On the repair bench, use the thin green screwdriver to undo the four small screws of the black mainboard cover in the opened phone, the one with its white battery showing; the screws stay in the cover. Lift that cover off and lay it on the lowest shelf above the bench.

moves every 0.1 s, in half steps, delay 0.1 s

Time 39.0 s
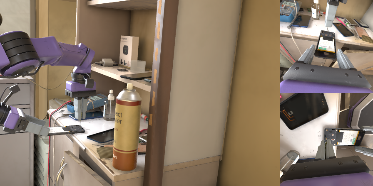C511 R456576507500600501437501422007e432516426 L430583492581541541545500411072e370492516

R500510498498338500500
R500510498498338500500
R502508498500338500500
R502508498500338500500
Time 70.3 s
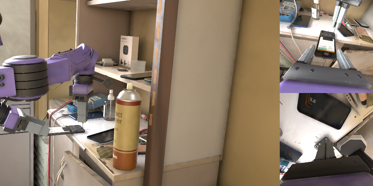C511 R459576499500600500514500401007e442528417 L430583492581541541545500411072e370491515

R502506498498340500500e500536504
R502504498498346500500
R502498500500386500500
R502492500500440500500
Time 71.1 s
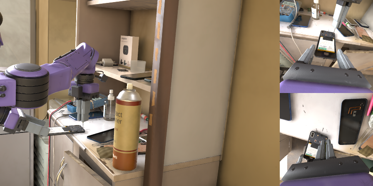C511 R460575499500600500578500437007e441531417 L430583492581541541545500411072e370491515

R500498500500664500500e500470494
R500500500500668500500
R500500500502668500500
R500500500502670500500e498468498
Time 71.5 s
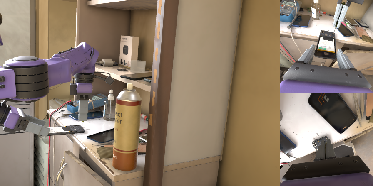C511 R459575499500600500502500400007e441525417 L430583492581541541545500411072e371491515

R500500500502668500500
R500500500500670502500
R500498500500668502500e490466503
R502498500500668502500
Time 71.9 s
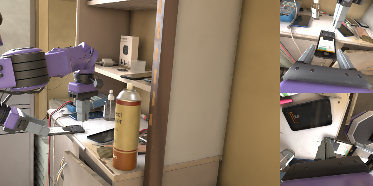C511 R459575499500600500423500436007e440520417 L430583492581541541545500411072e370491515

R502498500500668500500e488468505
R502500500500670500500
R500498500500670500500e488472505
R502500500502670500500
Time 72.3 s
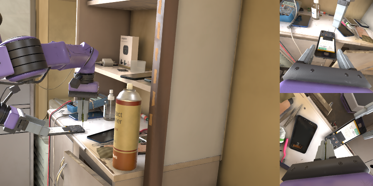C511 R460575499500600500402500520007e438515418 L430583492581541541545500411072e370491515

R500500500502668500500
R500500500502668500500e482468507
R500498498500668500500
R502498498500668502500
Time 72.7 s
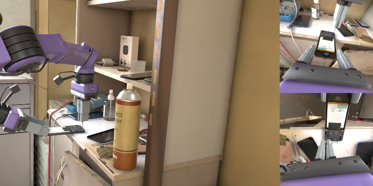C511 R460575499501600500455500589007e436510419 L430583492581541541545500411072e370491515

R502500498500668500500e479474511
R500502500502660500500
R500502500502620500500
hold
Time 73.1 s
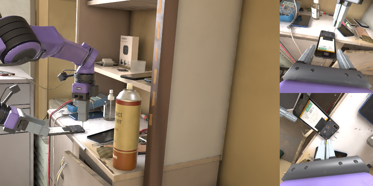C511 R460575499500600500539500592007e432506421 L430583492581541541545500411072e370491515

R500500498500532500500
hold
R500500500
hold
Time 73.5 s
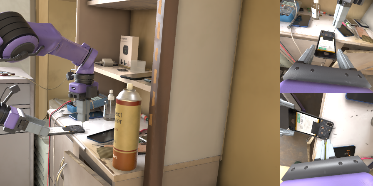C511 R460575499500600500558500581007e432505421 L430583492581541541545500411072e370491515

hold
R500502500
R500504500
R500510500
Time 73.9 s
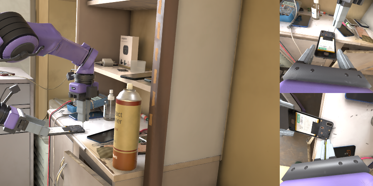C511 R460575499500600500558500581007e432505421 L430583492581541541545500411072e370491515

R500512500
R500510500
hold
hold
